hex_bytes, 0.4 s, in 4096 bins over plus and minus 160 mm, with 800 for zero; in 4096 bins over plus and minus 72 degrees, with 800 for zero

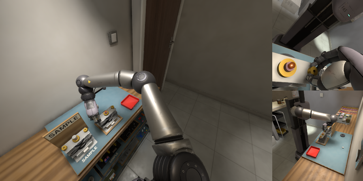R -202 461 291, 0 100 0, 35 0 -94, 12, tips 14 28 103, 20 53 105, 6 52 104, -8 34 50. Base. Camera 583, 0 67 74, 100 0 0

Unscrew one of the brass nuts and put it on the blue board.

7F68028098038052C8FFF80080080080080080080080080080080D7EA800800800
